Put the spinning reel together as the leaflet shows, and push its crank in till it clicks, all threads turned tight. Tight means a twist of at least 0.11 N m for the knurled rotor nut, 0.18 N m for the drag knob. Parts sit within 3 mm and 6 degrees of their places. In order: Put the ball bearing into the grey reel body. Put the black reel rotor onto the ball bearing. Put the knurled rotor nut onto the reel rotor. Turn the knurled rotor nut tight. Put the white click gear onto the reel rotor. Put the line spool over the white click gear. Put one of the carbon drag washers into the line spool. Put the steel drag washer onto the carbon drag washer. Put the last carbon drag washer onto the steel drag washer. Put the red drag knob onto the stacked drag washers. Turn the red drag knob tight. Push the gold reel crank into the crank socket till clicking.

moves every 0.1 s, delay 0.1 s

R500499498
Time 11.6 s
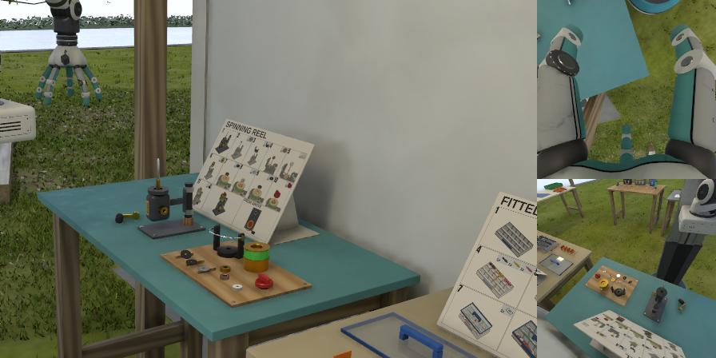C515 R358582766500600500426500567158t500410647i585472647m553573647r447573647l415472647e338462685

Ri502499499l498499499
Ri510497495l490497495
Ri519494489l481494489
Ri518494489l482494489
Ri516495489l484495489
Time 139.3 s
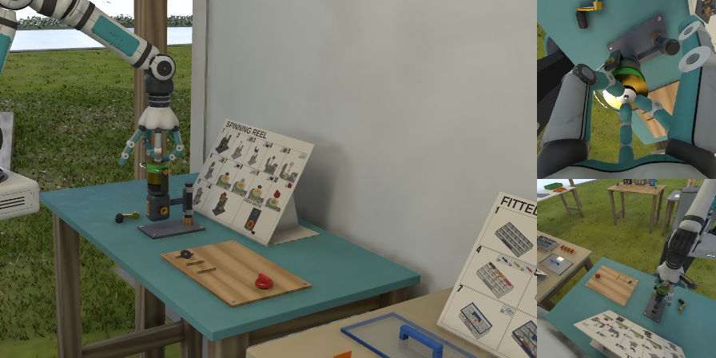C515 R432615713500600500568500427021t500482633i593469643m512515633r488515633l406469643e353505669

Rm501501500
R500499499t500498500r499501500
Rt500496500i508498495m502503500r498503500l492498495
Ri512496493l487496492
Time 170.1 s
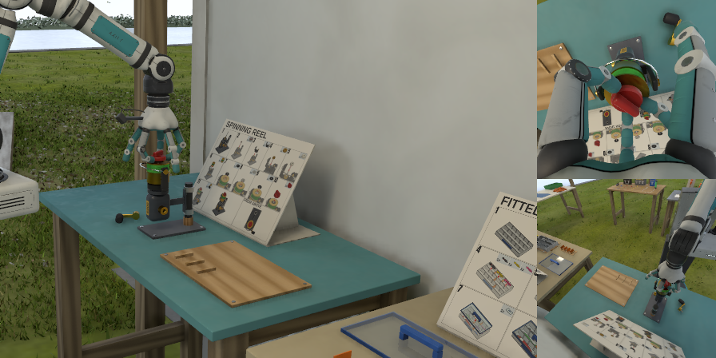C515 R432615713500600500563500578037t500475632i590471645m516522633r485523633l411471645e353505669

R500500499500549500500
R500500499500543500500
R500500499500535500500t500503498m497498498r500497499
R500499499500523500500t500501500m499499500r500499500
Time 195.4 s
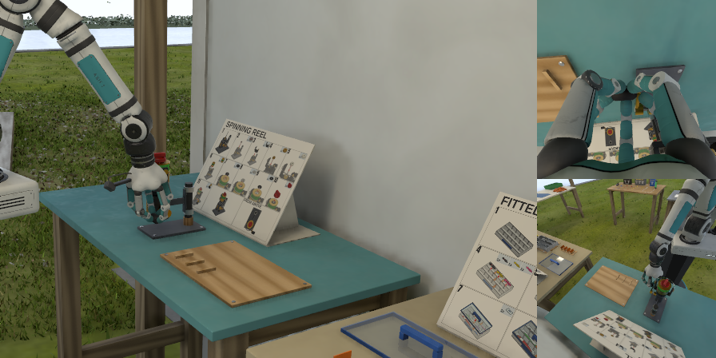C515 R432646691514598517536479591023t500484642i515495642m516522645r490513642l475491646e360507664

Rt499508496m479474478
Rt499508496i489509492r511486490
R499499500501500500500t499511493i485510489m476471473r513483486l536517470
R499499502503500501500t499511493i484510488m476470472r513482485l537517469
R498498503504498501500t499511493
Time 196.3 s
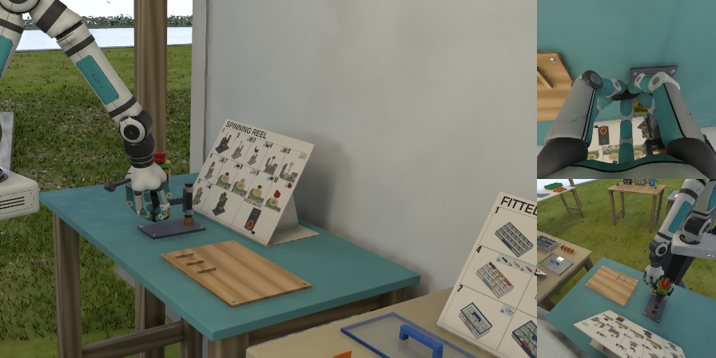C515 R431646692512597521529476592021t500485642i514496642m514520644r490512642l476490645e360507664

R497500505500490499500t498511494m479472475r515483485
R497500505500491500500t498511493i485508489m481472475r517483484l534523471
R497500505499493500500t498512493i485507489l534524471
R497500505500495500500t498512493i486506490m483471475l534526471
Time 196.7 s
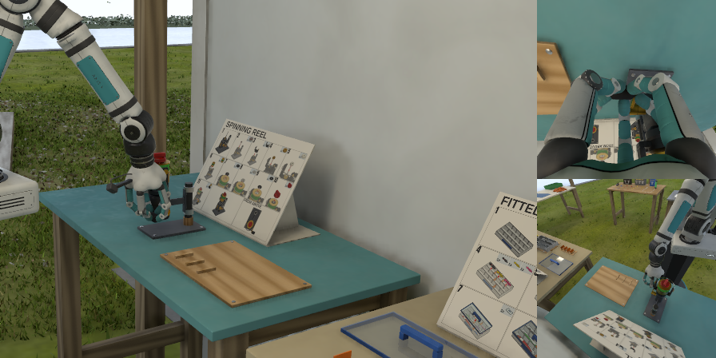C515 R431646693510597523517476596021t500484643i513497642m510520644r487511642l475486645e361507664

Rt500517489i479505483m485474480r518483482l534518477
hold
hold
Ri480506484l534521476
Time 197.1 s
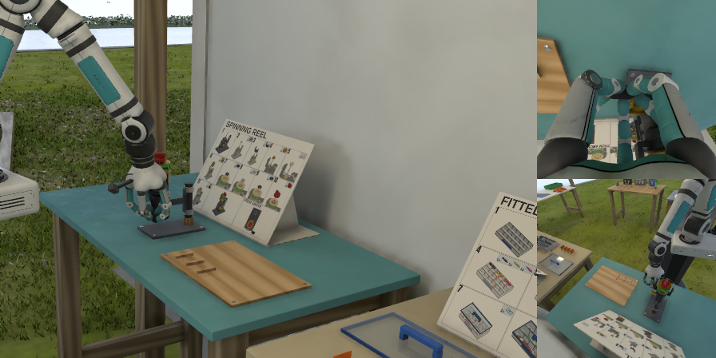C515 R431646693510597523514476596020t500484643i512497641m509519644r486510642l475484646e361507664

R498500504500501500500
R499500502500507501500
R500500501500511501500
R500500500501512501500
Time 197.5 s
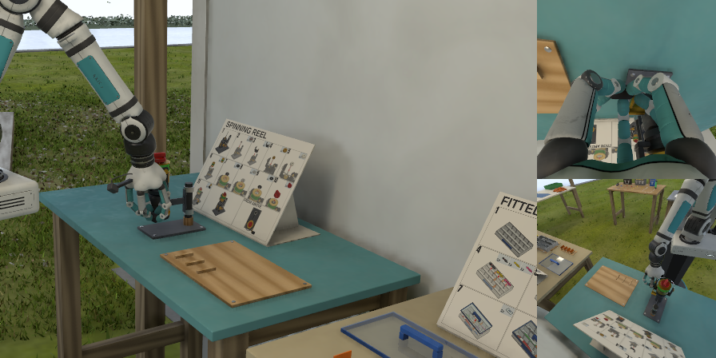C515 R431646693511597522518476595020t500484643i512496641m510519644r487510642l474485646e361507664

R501500499501511501500
R503500497500509501500t500514490i480508483m482476479r516483482l536516475
R503500497499506500500t500514490i480507483m482475479r516482482
hold
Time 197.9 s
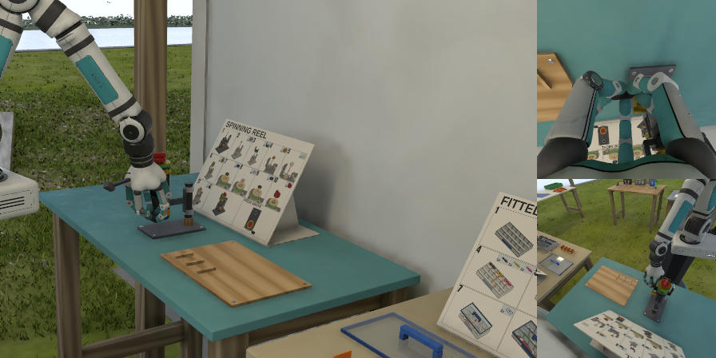C515 R431646693512597522533475591019t500486642i513495641m514518644r489512642l473489646e360507664

R502501498499502499500
hold
hold
R501501498t500511492i482507486m482478482r513484485l533513479
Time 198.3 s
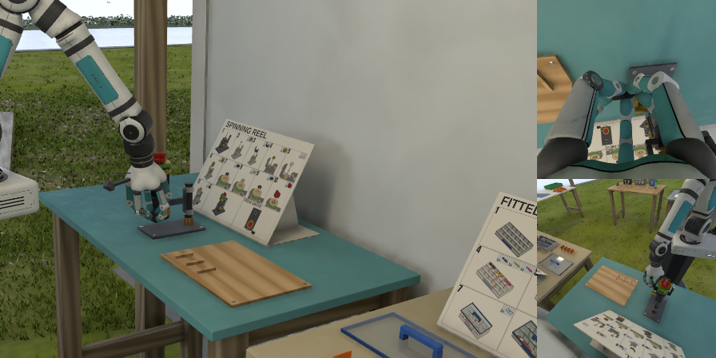C515 R431646693512597522535475590019t500486642i513495641m515518644r490512642l474490646e360507664

R501501499t500500499i495503496m490489492r505494495l520508490
Rt500488503i510498503m499502500r496508502l504503498
R501500498t500483505i516496505m503507502r492513504l497501500
R500495497t500483505i518495506m503509502r490515505
R499489496t500491503i511497504m502509503r494509504l496500501
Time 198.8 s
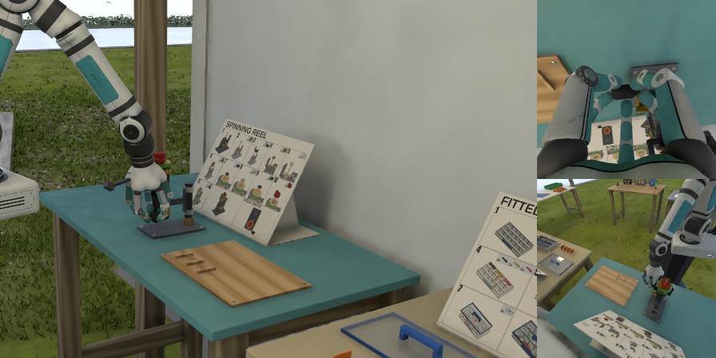C515 R431646692513597522535475590030t500477644i520493643m517519645r488517643l473490646e360507664

R497482494t500498501i504499501m502507502r498503501l498500500
R495477491
R490472486i499500500m501500500
R486470482m499498499l501500500
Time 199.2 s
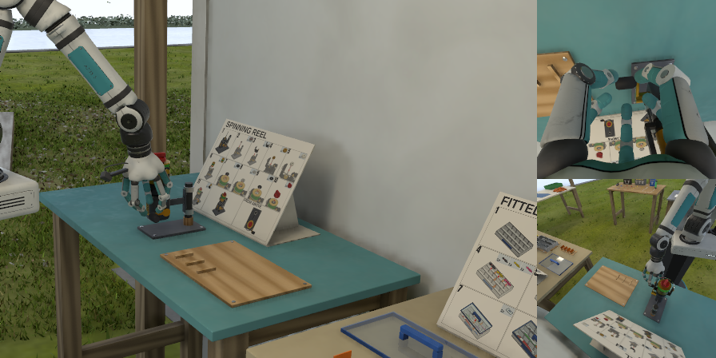C515 R430637689513597521536476590048t500469647i530490647m519528647r482525646l470491646e353504662

R485473483m499497499
R487478486
R491485490
R494491493
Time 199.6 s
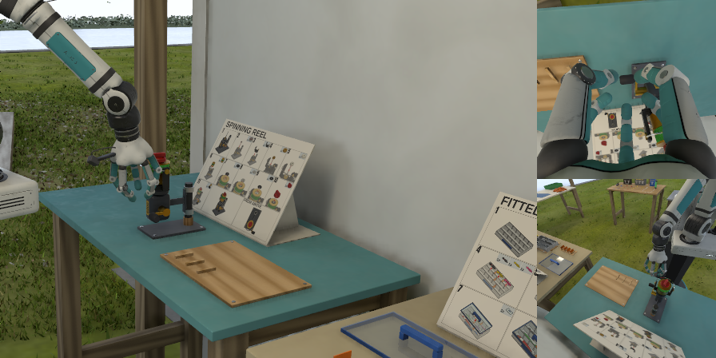C515 R424627683514597521536475590046t500469647i529490647m518525646r482525646l471491646e339502658

R497496496
hold
hold
R501499500
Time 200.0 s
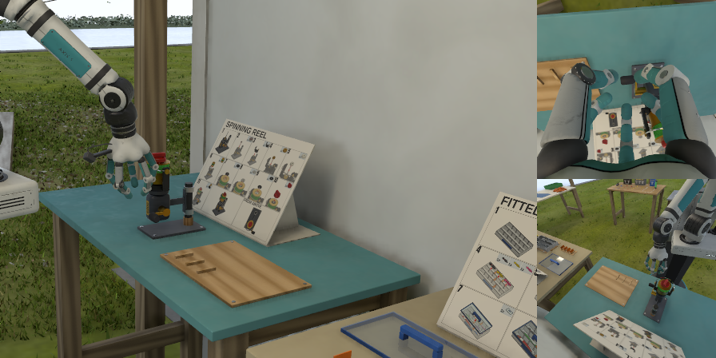C515 R422625682513597521536476590046t500469647i529490647m518525646r482525646l471491646e335502657

hold
hold
hold
R500500500
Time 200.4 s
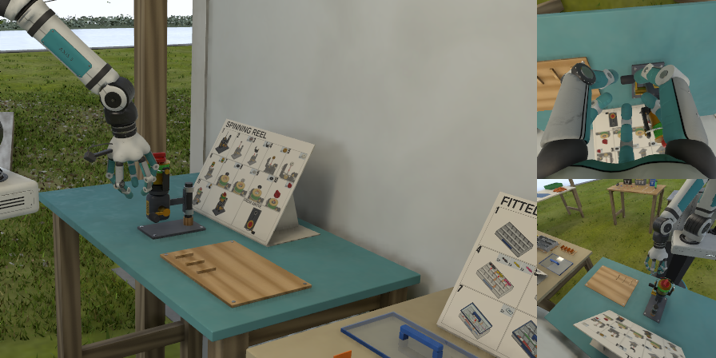C515 R422625682513597521536476590046t500469647i529490647m518525646r482525646l471491646e335502657

hold
hold
hold
hold
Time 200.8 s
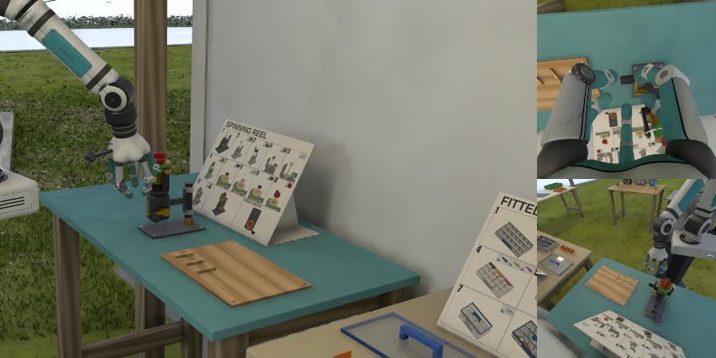C515 R422625682513597521536476590046t500469647i529490647m518525646r482525646l471491646e335502657

hold
hold
hold
hold
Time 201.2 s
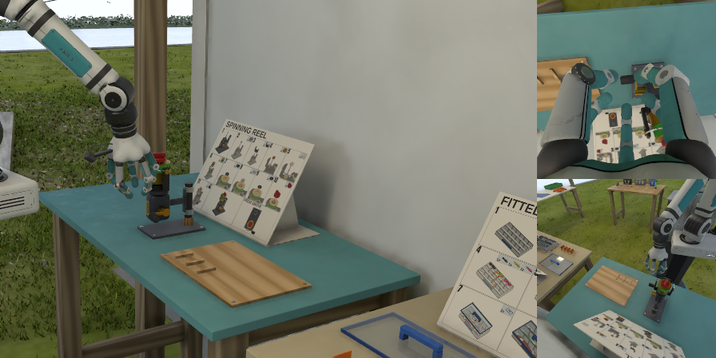C515 R422625682513597521536476590046t500469647i529490647m518525646r482525646l471491646e335502657

done
